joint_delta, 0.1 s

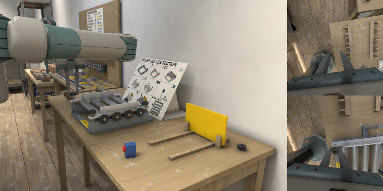R joints 85 0 -85 106 -93 96 41, 442 127 118, 0 0 -100, 90 -43 0, 28. L joints 101 76 -89 121 -82 98 -55, 464 434 194, 0 0 -100, 98 -18 0, 43. Torso joints 681. Base. Camera -27 -907 375, 65 72 -24, 74 -67 1

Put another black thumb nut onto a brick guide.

R499491498486498499495488 B500500500
